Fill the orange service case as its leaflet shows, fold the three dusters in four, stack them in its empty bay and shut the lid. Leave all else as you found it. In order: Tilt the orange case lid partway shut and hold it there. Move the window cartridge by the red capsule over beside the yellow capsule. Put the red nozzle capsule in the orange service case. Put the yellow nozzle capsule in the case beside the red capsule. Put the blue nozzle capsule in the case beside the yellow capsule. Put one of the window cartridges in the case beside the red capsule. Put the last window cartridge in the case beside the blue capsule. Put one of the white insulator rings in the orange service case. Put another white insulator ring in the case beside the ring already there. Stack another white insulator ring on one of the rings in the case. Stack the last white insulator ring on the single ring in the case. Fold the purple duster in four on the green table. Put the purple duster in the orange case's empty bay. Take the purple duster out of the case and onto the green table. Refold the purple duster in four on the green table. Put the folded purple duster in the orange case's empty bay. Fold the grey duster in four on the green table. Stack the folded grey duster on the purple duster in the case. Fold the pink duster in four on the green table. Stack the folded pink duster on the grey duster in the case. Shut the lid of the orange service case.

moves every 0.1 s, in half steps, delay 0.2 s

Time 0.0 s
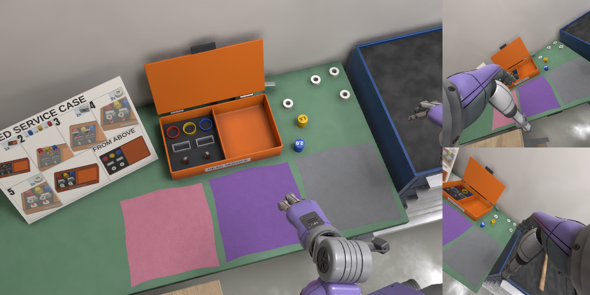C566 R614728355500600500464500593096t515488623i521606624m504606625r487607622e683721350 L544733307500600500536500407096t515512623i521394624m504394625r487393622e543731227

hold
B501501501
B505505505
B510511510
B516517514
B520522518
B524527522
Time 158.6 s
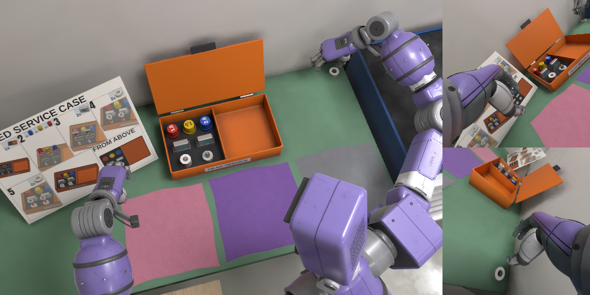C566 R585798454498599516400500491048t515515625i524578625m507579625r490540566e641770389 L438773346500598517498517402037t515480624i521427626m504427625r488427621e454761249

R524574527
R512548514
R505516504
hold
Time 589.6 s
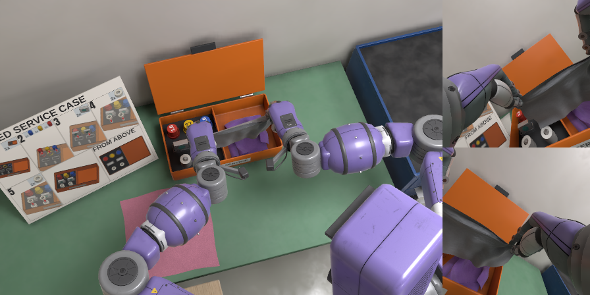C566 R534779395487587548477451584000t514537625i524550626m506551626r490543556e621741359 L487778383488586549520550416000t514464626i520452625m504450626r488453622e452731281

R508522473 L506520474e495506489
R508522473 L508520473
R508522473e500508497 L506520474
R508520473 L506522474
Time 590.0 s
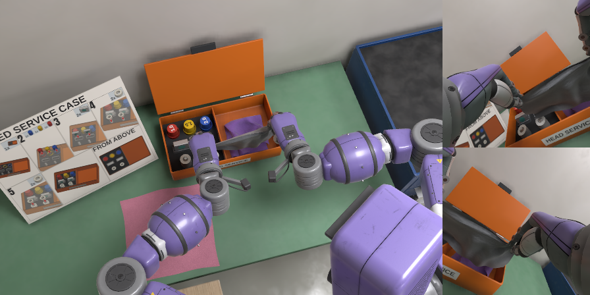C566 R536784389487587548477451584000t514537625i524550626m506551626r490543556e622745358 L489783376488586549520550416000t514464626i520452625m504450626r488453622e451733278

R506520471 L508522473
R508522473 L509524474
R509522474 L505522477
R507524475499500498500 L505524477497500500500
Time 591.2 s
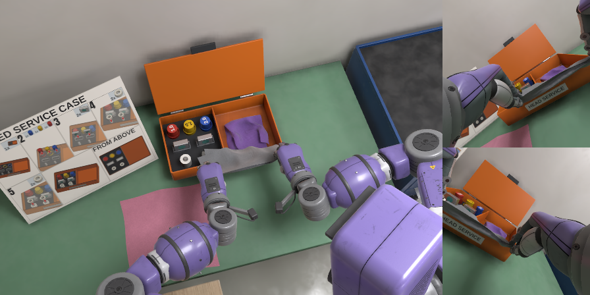C566 R540798374488588545477453585000t514537625i524550626m506551626r490543556e622753356 L493797362489588546521547414000t514464626i521452625m504450626r488453622e450741272

hold
hold
hold
hold
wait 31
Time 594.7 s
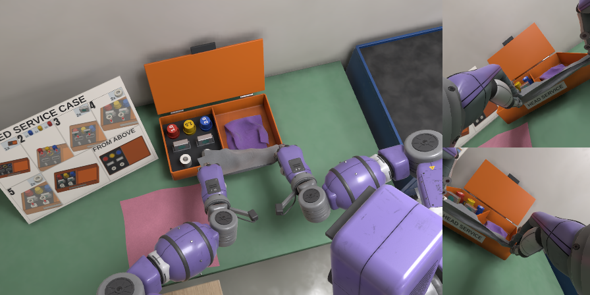C566 R540798374488588545477453585000t514537625i524550626m506551626r490543556e622753356 L493797362489588546521547414000t513464626i521453624m504450626r488453622e450741272

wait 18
R501510494497500500500 L501510494497500500500
R505522489494500499500 L504522488494500499500
R507528485493500497500 L505528487493500497500e502504503
R507526485493500497500 L505526487493500497500e502506503
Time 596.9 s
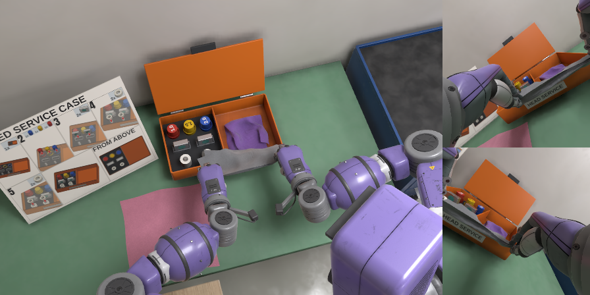C566 R540799373489589544477455586000t514537625i524550626m506551626r490543556e622754355 L493799361489589545521546414000t513464626i521453624m504450626r488453622e450741272

R505524487493500497500 L505526487494500499500e501506502
R505526487492500499500 L504528485494500499500e501508502
R505524487493500500500 L505526487493500497500
R507526485494500499500 L507526485492500499500
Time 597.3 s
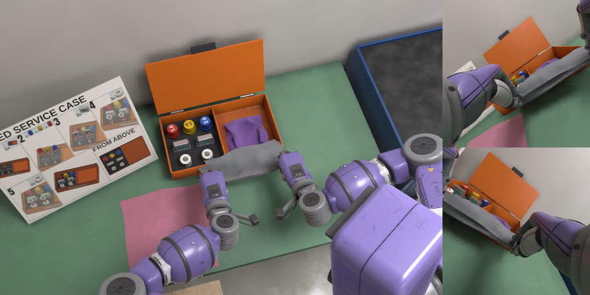C566 R542805370490591540476459588000t514537625i524550626m506551626r490543556e622756355 L494804358490591541521542412000t513464626i521453624m504450626r488453622e450742272

R506522484493500497500 L507524485492500499500
R507522483490500497500 L507524483492500499500
R509522481490500497500e503502498 L507524483490500497500
R509522481492500499500 L509522481490500497500
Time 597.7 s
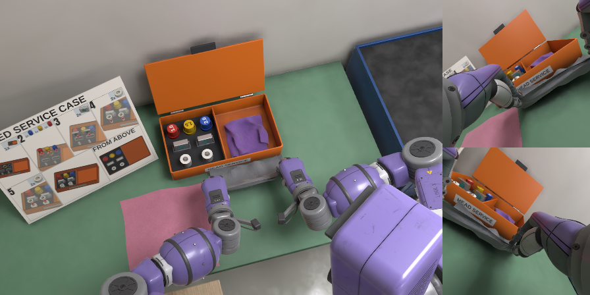C566 R543810366491593534476464590000t514537625i524550626m506551626r490543556e623759353 L496810355491593535522536410000t512464626i521453624m504450626r488453622e451744272

R509520481492500499500 L508520480492500499500t504477492
R511520480493500497500 L509520479492500499500
R511512478493500497500 L508514477493500497500
R512510475 L510510473
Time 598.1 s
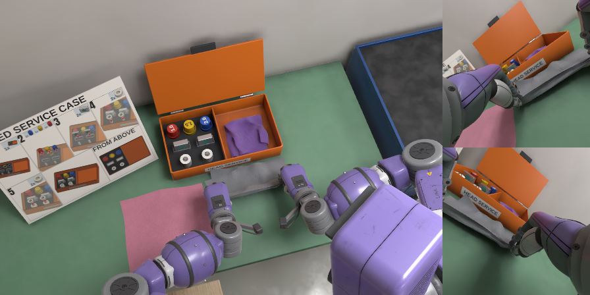C566 R545815362492596529475470592000t514537625i524550626m506551625r490543556e624761353 L498815351492595529523530407000t512464626i521453624m504450626r488453622e451745272

R510508473496500498500 L511508470496500498500
R510506473496500498500 L510506473e498498497
R510502473e499502498 L510504473497500500500e498498497
R511504470497500500500 L509502471497500500500
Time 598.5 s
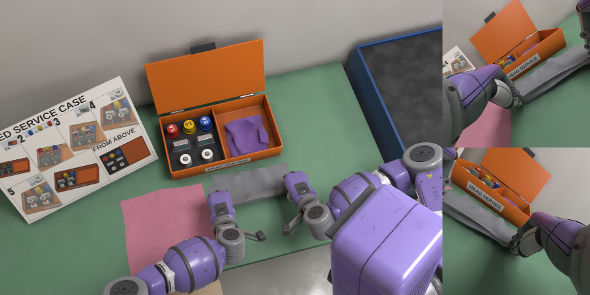C566 R547817357494597525475474593000t514537625i524550626m506551625r490543556e624763351 L500817345494596526523527406000t512463626i521453624m504450626r488453622e451746270

R509502471497500500500 L510504469496500501500
R509504471 L508504473
R507502483 L506502484
L503500493499500498500
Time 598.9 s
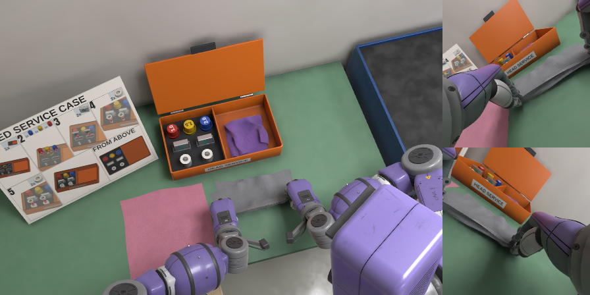C566 R549817350494597523475476594000t514537625i524550626m506551625r490543556e624764351 L502817339494597524523525406000t512463626i521453624m504450626r488453622e450747268

L500500500
hold
hold
hold
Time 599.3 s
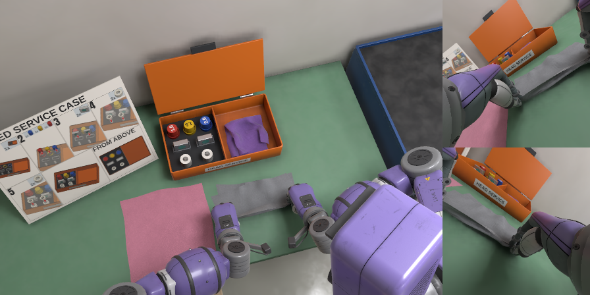C566 R550817349494597523475476594000t514537625i524550626m506551625r490543556e624765350 L502818337494597523523524406000t512463626i521453624m504450626r488453622e450747268

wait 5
Rt502516495i499495498m500496497r500499501 Lt504482494i500504498m500504497r500497500
Rt501504498i500507501m501506499r500498505 Lt503495497i501490502m500494499r500492500
Rt501492499i500509499m501514500r500497509 Lt503507498i500483501m500486499r499483500
Rt500488499i500511499m500515500r500499507 Lt503511499i500481501r500486500
Ri500514499r500499506 Lt502513501i500485499m500488500r501492499
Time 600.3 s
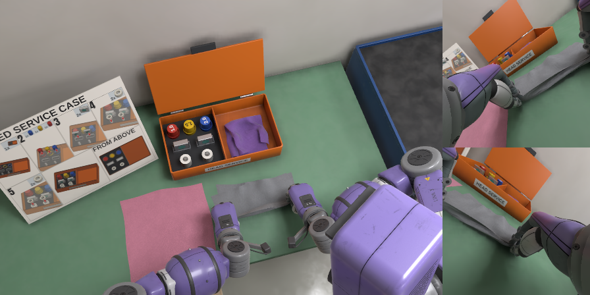C566 R550817349494597523475476594003t515538624i524555626m507557625r490541560e624765350 L502818337494597523523524406001t514462624i521446627m504444625r487445622e450747268

Ri500510500 Lt500507500i500492499r500493500
Ri500505500 Lt500502500i500498500r500495500
hold
hold
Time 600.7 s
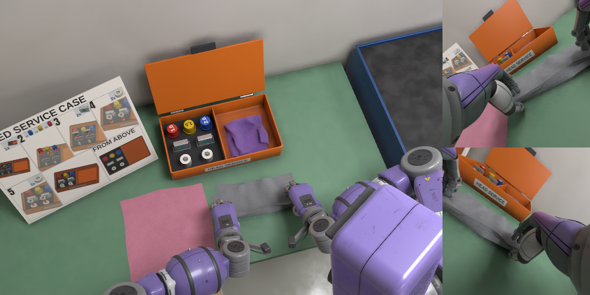C566 R550817349494597523475476594027t515526624i524568625m506568625r490540566e624764350 L502818337494597523523524406026t515474624i521432625m504433625r487433622e450747268

hold
L502500499
hold
R500500497 L500500497
R501500494 L501500494
R503500493 L503500493
R503498493 L501498492
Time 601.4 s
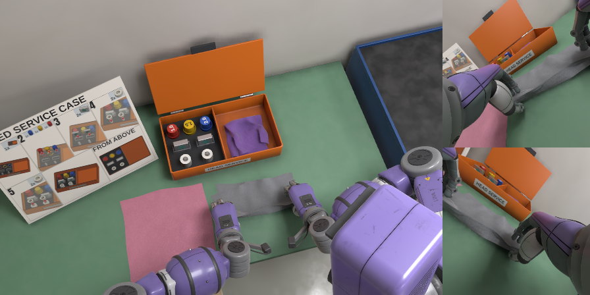C566 R550817349494597523475476594027t515526624i524568625m506568625r490540566e624765350 L503817337494597524523524406026t515474624i521433626m504432625r488432622e450747268

R503496490 L501496492
R502492489 L502494489
R502488489 L502488489
R503484490 L503482490
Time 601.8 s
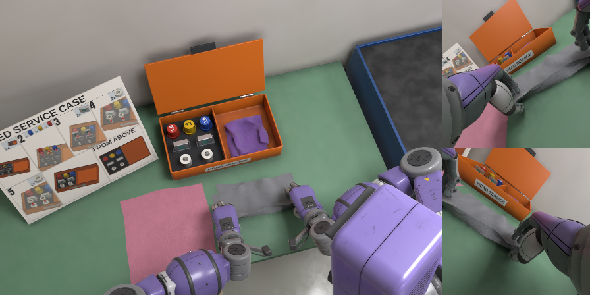C566 R550817347494597523475476594027t515526624i524568625m506568625r490540566e624765350 L503817335494597524523524406026t515474624i521433626m504432625r488432622e450747266

R501486494 L501486494
R500494497e496492505 L500494497
Re496494505
hold
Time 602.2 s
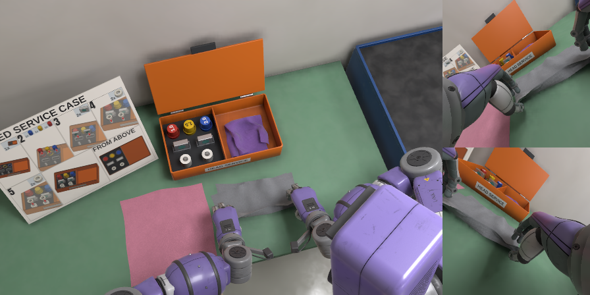C566 R551814345494597523475476594027t515526624i524568625m506568625r490540566e624765350 L503814333494597524523524406026t515474624i521433626m504432625r488432622e449746265

Rt500498500i500503500m500503500 L500500500i500499500r500499500
R500486503494500499500t500495500i500506500m500506500 L500488503497500500500t500506500i500494500m500494500r500494500
R500468507489502498500 L496472505492500499500e495470506
R500460514485502496500 L492464513486500498500
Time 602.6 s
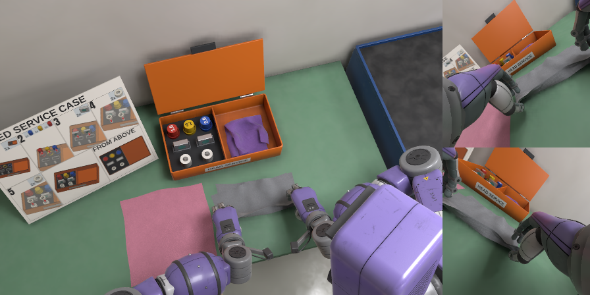C566 R551813345494597522475477594031t514524624i524570625m506570625r490540566e623764351 L503813334494597523523523406028t515475624i521431626m504431625r488430622e449746265

R501464522485502496500 L488468518485500496500
R499474533485502496500 L486476525485500496500
R497486541488500496500 L486482529488500496500
R496494547490500497500 L484490536488500496500
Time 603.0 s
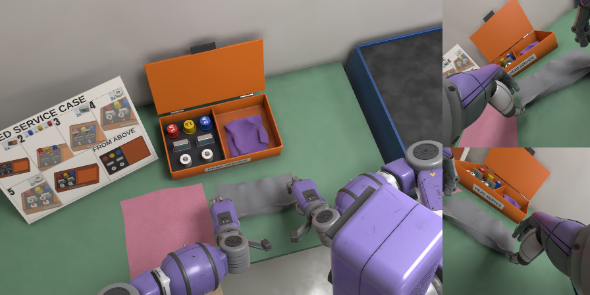C566 R551806348497599513476487596038t514521624i524573625m506574625r490540566e626758353 L502807336497599514524515404038t515480624i521427626m504426625r488426622e448738267

R496498547490500497500 L482494537488500496500
R496500547489500498500e512478506 L481498538489500498500
R495500545489500498500e509478506 L482498537490500497500
R496500532 L488498528493500497500
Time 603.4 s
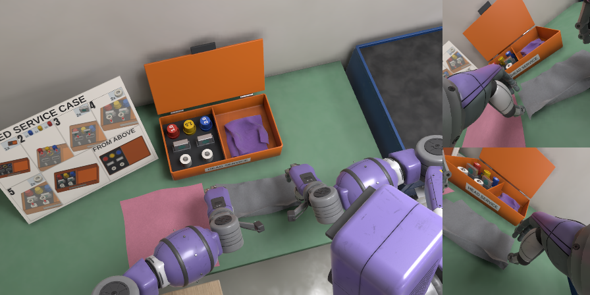C566 R550805358499600505475495597038t514521624i524574625m506574625r490540566e629754354 L498806343499600505524505403038t515480624i521427626m504426625r488426622e449734271

hold
hold
R502498499500500500500
R500500500
